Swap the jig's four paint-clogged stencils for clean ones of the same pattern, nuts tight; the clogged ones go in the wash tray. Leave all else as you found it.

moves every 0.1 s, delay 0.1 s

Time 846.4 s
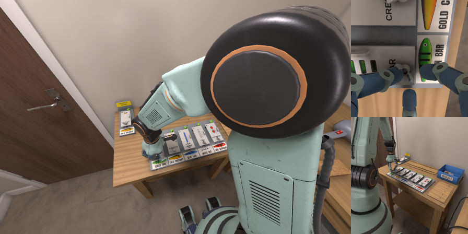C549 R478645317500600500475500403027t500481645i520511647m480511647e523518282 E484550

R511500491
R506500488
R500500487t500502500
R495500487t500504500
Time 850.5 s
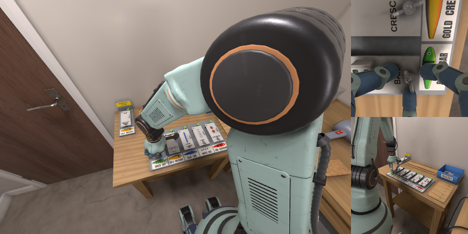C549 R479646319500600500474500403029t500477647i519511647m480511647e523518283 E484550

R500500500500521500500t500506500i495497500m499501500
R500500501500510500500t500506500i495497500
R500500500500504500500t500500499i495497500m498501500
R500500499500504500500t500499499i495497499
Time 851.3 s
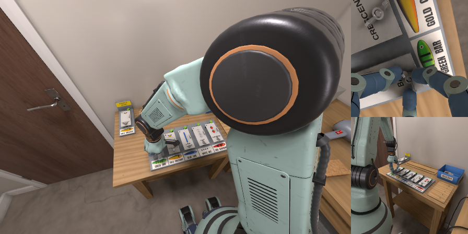C549 R479646319500600500439500421018t500482647i510505647m481511647e523518283 E484550

R500500500500527500500t500508497i492495495m506496497
R500500500500528500500t500507497i490494494m505499498
R500500500500528500500t500508496i488492492m505501498
R500500500500527500500i487492492m506500498
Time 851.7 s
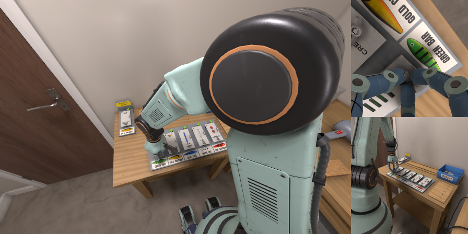C549 R479646319500600500413500451009t500487646i509506646m488505643e523518283 E484550

R499500500500527500500
R499500500500528500500m506500498
R499500500500528500500
R500500500500528500500t500510495i485490490m508500497
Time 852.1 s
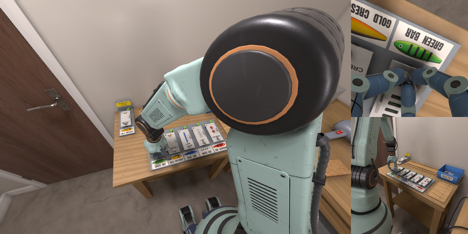C549 R479646319500600500401500490008t500487646i509505646m489505643e523518283 E484550

R500500500500527500500t500512494i484491489m510496494
R499500500500527500500t500513493i482490488m511495493
R499500500500528500500
R499500500500527500500t500511494i483491489m507498496
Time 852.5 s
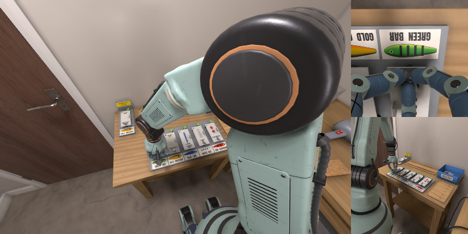C549 R479646319500600500405500531006t500487646i510505646m491503642e523518283 E484550

R499500500500520500500i484491490m506498497
R499500500500513500500
R500500500500494500500
hold
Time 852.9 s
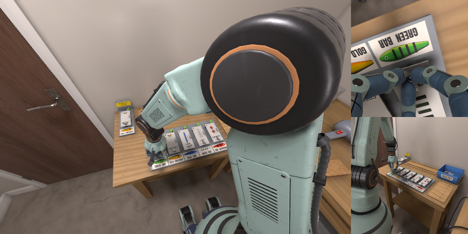C549 R479646319499600500418500558006t500487646i510504646m492503641e523518283 E484550

hold
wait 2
Rt500506497i488494493m502501499
R500499500t500485502i509506501m484511505
Rt500465503i533520502m464523506
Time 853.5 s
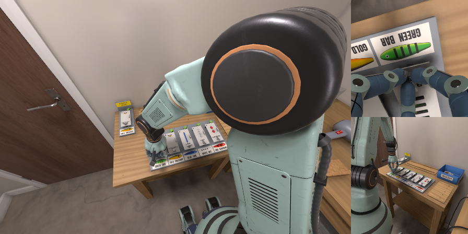C549 R479646319499600500413499550006t500487645i510505646m491503642e524518283 E484550

R499498500t500460502i541524501m459526505
R500492500t500465499i535521499m468519501
R500483500i519511498
R501471500m490505498
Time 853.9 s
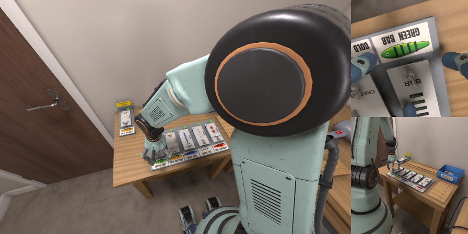C549 R479643319500600500413500550093t500445647i547527648m453528648e524518282 E484550

R504461501m496502499
R517456501500498500500m499501500
R532458502500495500500
R545469503500490499500
